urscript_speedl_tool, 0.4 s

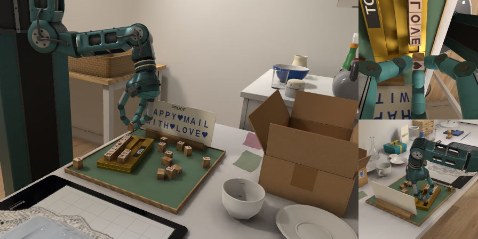R -111 324 831, -24 97 4, -70 -20 68, 13, tips 0 -17 152, 15 9 152, -8 5 149. Base. Camera 399, 3 35 94, 100 -8 0

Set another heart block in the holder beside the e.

speedl(in_tool([0.008, -0.017, 0.038, 0.00, 0.00, -0.02]), a=5)
rq_move(255)
set_thumb([0.000, 0.000, 0.000])
set_index([0.000, 0.000, 0.000])
set_middle([0.000, 0.000, 0.000])
set_base([0.000, 0.000, 0.000])
